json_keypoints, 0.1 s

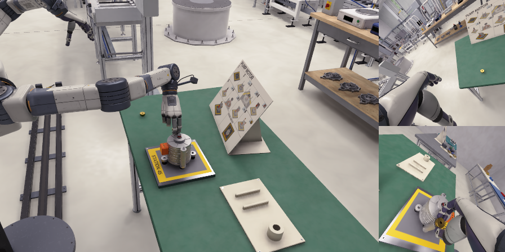R 579 -458 996, 0 0 -100, -56 -83 0, 20, tips 15 29 124, 24 64 125, 6 65 124, -10 43 56, -22 42 51. L 496 86 1226, 0 0 -100, -100 0 0, 96, tips 15 12 123, 21 -106 124, 4 -106 125, -13 -107 122, -28 -104 102. Camera -127 -1220 1714, 60 58 -56, 71 -70 4
{"right": {"points": [579.1, -458.2, 1115.6, 590.8, -441.6, 995.6, 568.1, -475.1, 995.6], "thumb": [15.1, 29.0, 123.9], "index": [23.9, 64.4, 124.9], "middle": [6.0, 64.5, 123.9], "ring": [-10.0, 43.2, 55.6], "little": [-22.0, 41.8, 50.5]}, "left": {"points": [495.7, 86.0, 1345.7, 437.6, 85.7, 1225.7, 553.6, 85.9, 1225.6], "thumb": [15.1, 12.0, 123.1], "index": [21.1, -105.7, 124.2], "middle": [4.0, -106.2, 125.3], "ring": [-12.5, -106.9, 121.5], "little": [-28.1, -104.4, 102.2]}}

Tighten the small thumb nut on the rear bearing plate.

{"right": {"points": [578.9, -458.4, 1115.6, 585.2, -435.4, 995.6, 573.6, -481.6, 995.6], "thumb": [15.1, 25.0, 123.9], "index": [23.9, 68.4, 124.9], "middle": [6.0, 69.5, 123.9], "ring": [-10.2, 43.5, 55.5], "little": [-21.3, 40.9, 51.2]}, "left": {"points": [495.7, 85.7, 1345.6, 437.6, 85.5, 1225.7, 553.6, 85.7, 1225.6]}}
